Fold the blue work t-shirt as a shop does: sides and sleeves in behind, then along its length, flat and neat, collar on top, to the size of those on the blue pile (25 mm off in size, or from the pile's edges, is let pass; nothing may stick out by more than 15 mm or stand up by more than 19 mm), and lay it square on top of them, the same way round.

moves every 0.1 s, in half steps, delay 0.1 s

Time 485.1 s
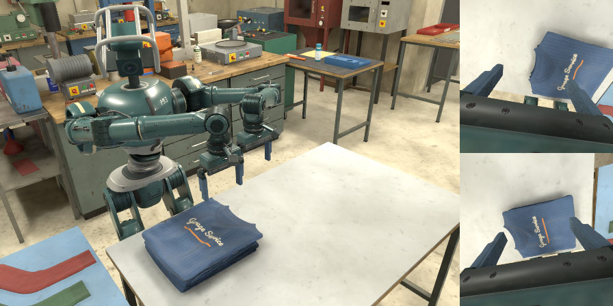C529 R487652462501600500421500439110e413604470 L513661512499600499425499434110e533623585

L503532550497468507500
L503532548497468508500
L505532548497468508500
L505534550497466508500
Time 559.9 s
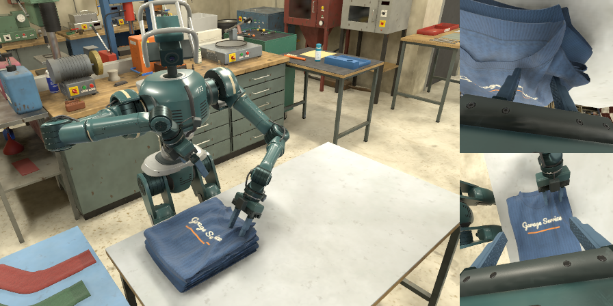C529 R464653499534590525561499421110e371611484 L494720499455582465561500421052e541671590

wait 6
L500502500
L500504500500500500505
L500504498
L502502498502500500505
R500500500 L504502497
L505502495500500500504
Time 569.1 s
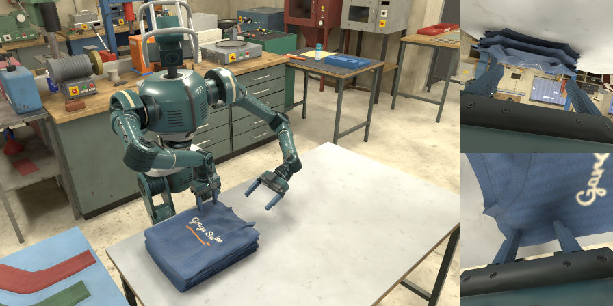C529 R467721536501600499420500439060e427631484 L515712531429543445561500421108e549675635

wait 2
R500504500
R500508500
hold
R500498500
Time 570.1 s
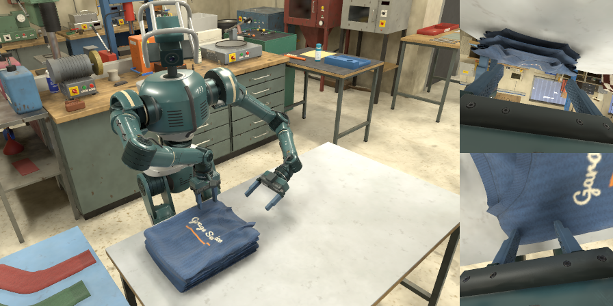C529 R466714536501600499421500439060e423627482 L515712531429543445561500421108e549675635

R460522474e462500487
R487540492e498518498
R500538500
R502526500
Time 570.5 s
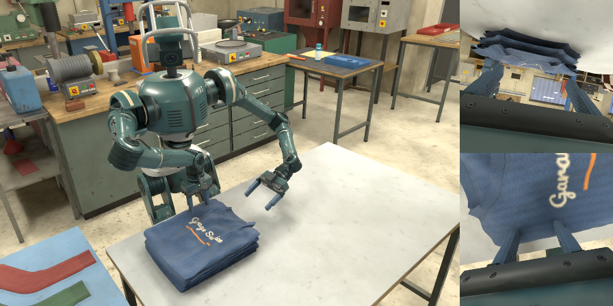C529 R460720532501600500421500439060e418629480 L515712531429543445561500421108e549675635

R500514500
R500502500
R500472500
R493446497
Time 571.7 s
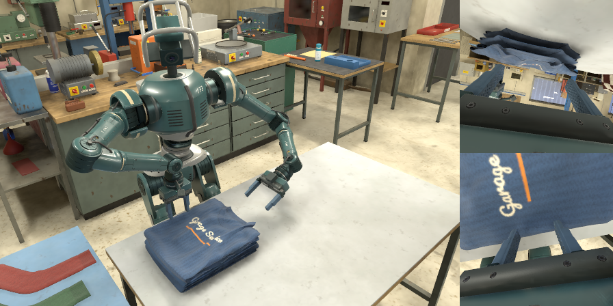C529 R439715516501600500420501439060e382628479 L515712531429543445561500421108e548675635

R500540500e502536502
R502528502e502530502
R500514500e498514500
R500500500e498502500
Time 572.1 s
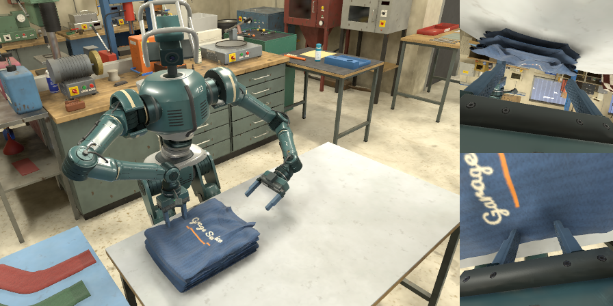C529 R439722516501600500421500439060e383634479 L515712531429543445561500421108e548675635

R500468500
R497444496
R482458486
R468486476
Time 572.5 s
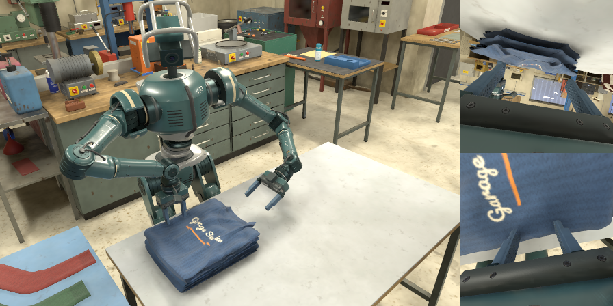C529 R438715515501600500421501439060e377630480 L515712531429543445561500421108e548675635

R461498471
R464504473
R477524483
R493542493
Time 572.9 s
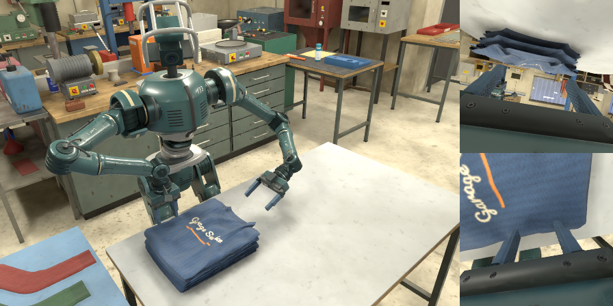C529 R430715510501600500420501439060e367630483 L515712531429543445561500421108e548675635

R500540498
R502528500e508520499
R500514500e500516502
R500500500
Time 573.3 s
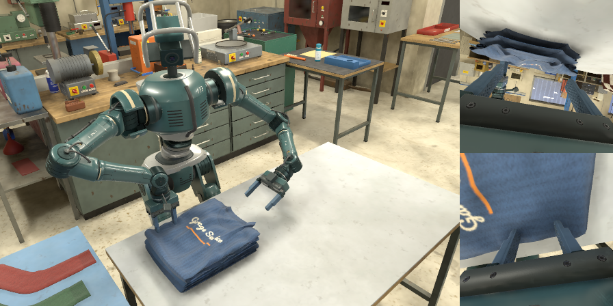C529 R430722510501600500421500439060e368634483 L515712531429543445561500421108e548675635

R500468500
R500444500
R498456500
hold
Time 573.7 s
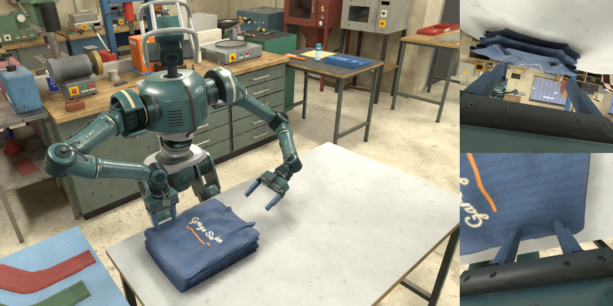C529 R430715509501600500421500439060e365631484 L515712531429543445561500421108e548675635

hold
hold
hold
R537498505500500500495
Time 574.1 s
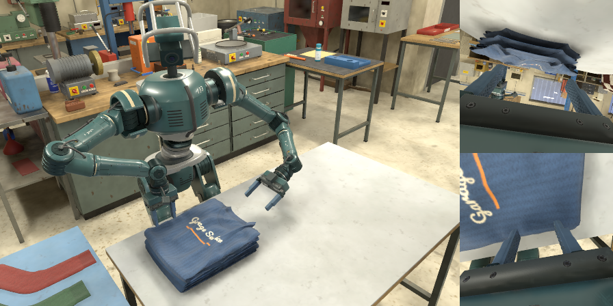C529 R430714510501600500421500439060e365631484 L515712531429543445561500421108e548675635

R574498509500500500490
R589498513e607502470
R585498514500500500495e602496479
R583496512e593502488
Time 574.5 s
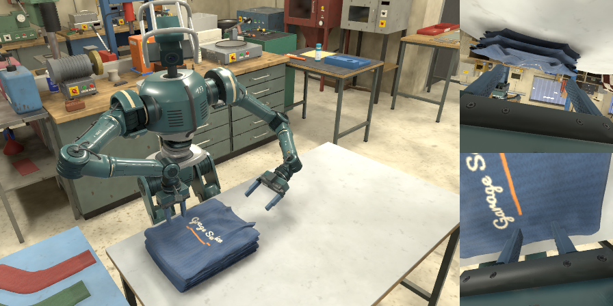C529 R445714511500600500421500439046e386631478 L515712530429543445561500421108e549675635

R587498512500500500495e592506495
R587498512
R581502512
R548522507
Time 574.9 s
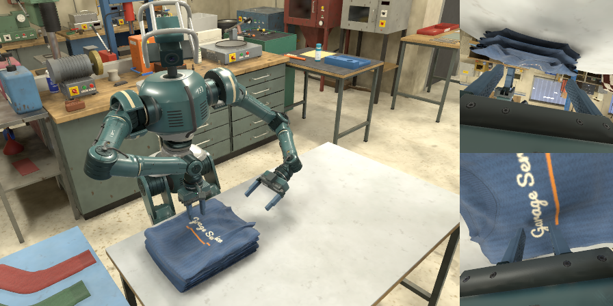C529 R464713514500600499421500439040e406633478 L515712530429543445561500421108e549675635

R514542502
R500542498
R500530498
R500514500
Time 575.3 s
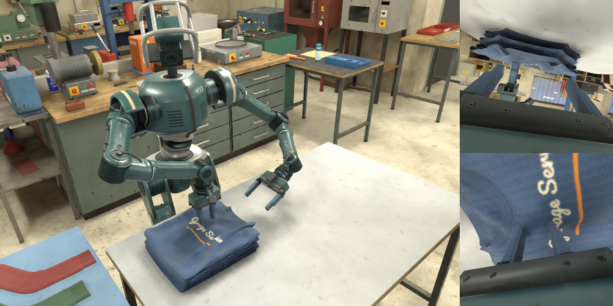C529 R467721514500600500421500439040e408638479 L515712530429543445561500421108e549675635

R500500500
R498468500
R499442494500500500504e491462495
R501454465
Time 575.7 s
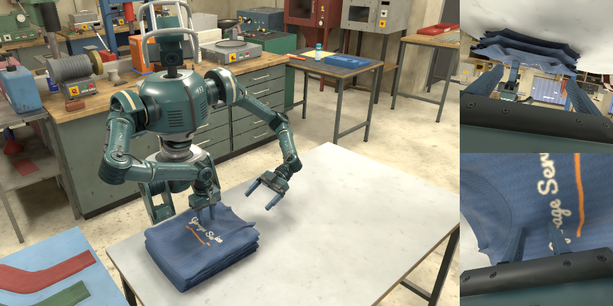C529 R467717514500600499421500439040e407634478 L515712530429543445561500421108e549675635

R502482433500500500504
R504498417
R504500417500500500504
R502498417
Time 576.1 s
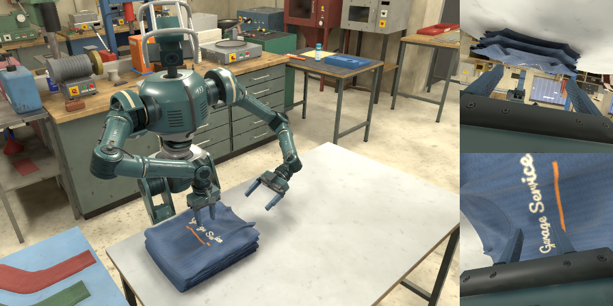C529 R468713500500600500421500439051e401632478 L515712530429543445561500421108e549675635

R502498417500500500504
R502500419
R503504423
R503522451e506508501
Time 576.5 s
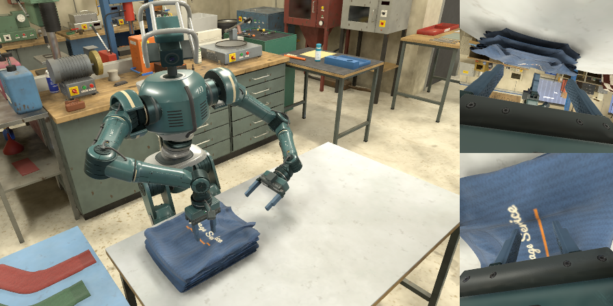C529 R468713482500600500421500439056e398632477 L515712531429543445561500421108e549675635

R502542484e508512501
R502542500
R500528502
R500512500
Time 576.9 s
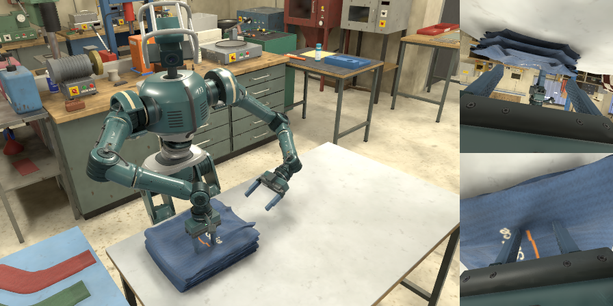C529 R469720478500600500421500439056e401635478 L515712530429543445561500421108e549675635

R498500500
R500468502
R505442505
R525456521
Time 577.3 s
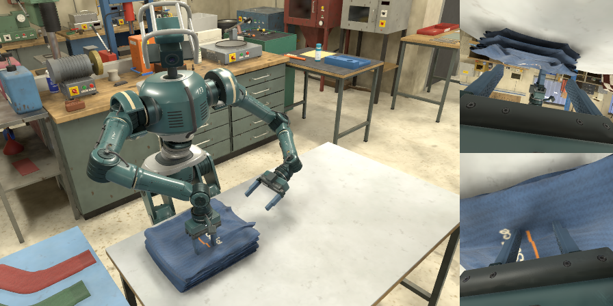C529 R469717478500600500421500439056e399632477 L515712530429543445561500421108e549675635

R546484536
R557500546500500500500
R559500546
R559500546
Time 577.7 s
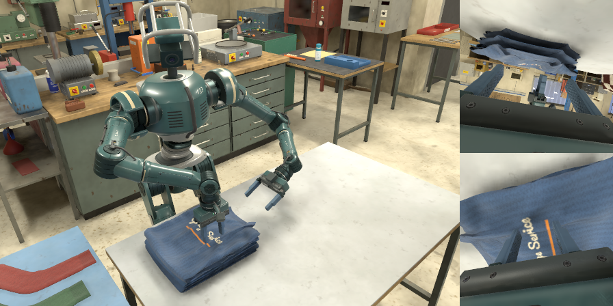C529 R479713486500600499421500439056e410632479 L515712530429543445561500421108e549675635

R555504545
R534524527
R511542508
R500542500
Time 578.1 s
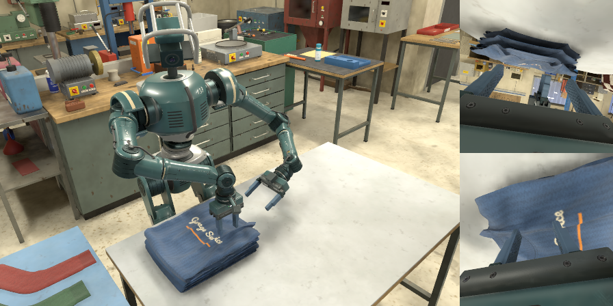C529 R488716493500600499421500439056e419636481 L515712531429543445561500421108e549675635

R500528498
R500514500
R500498500e500490500
R500468500
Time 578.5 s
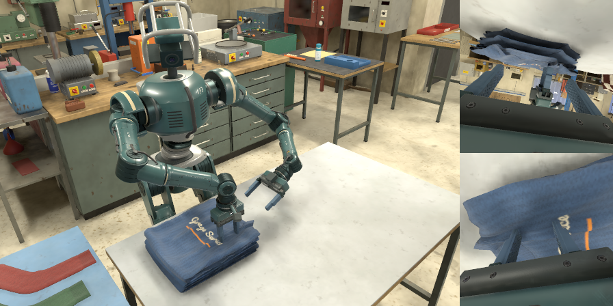C529 R488722493500600499421500439056e420637481 L515712531429543445561500421108e549675635

R506442499500500500490
R536456495500500500490
R571482490500500500471
R588498491
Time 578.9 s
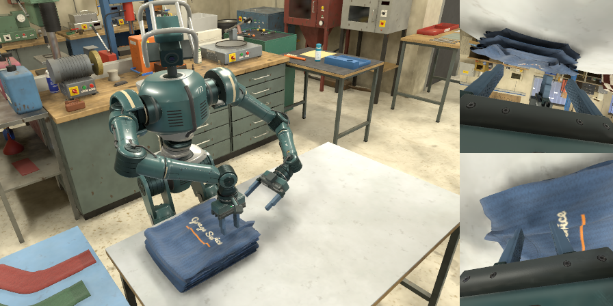C529 R493713492501600499421500439041e425634483 L514712531429543445561500421108e548675635

R581504490
R551522492
R518542497
R502542498
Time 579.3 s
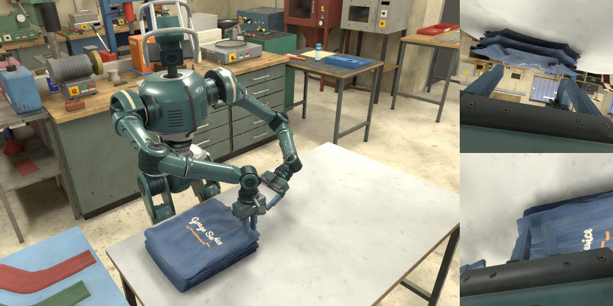C529 R507716490500600500421500439021e436638489 L515712531429543445561500421108e549675635

R498528500
R500514500
R500500500
R498468500
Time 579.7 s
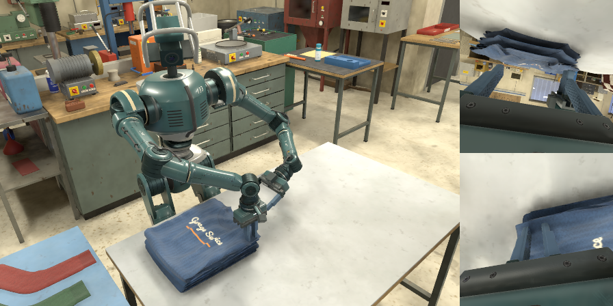C529 R507721490500600499421500439021e437640490 L515712531429543445561500421108e549675635

R498442500
R500454498
hold
hold
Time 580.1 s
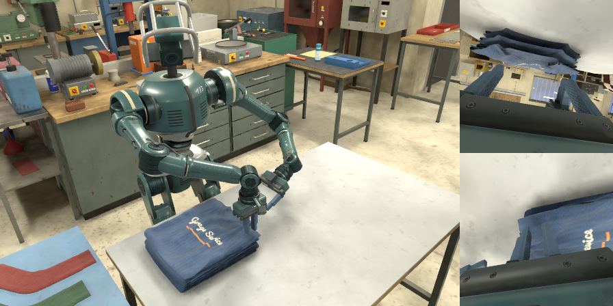C529 R507713490501600499421500439021e435636488 L515712531429543445561500421108e548675635

hold
R490482499500500500509
R481464495498500498521
R472448490
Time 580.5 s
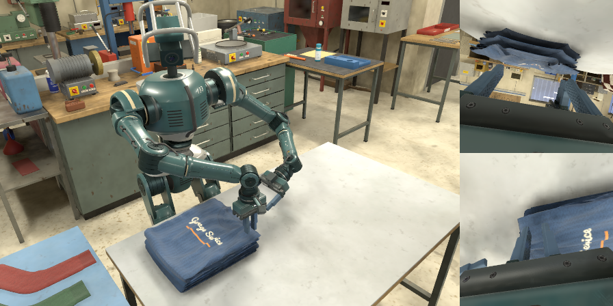C529 R506710490501600499421500439028e433633486 L515712531429543445561500421108e548675635

R468442490498500498525
R466436489497500496500
R462432489495500497523
R460428488
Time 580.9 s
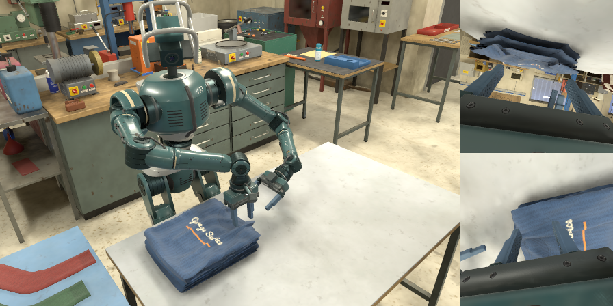C529 R498695487504600496420500439066e423625482 L515712531429543445561500421108e548675635

R460426488498500498523
R462428487496500499500e452456491
R462432487496500499519e457458494
R464434489498500498500
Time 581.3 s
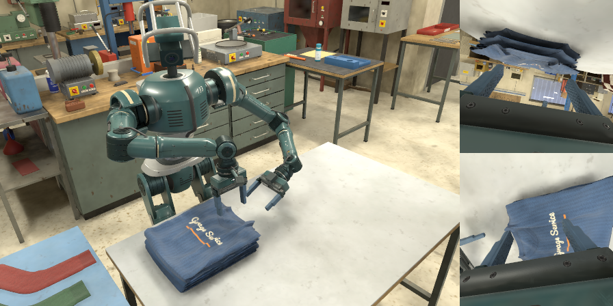C529 R490681485505600493420500439093e412616480 L515712530429543445561500421108e548675635

R466440491498500498513
R472448490498500498500
R479458493498500498500
R487478496
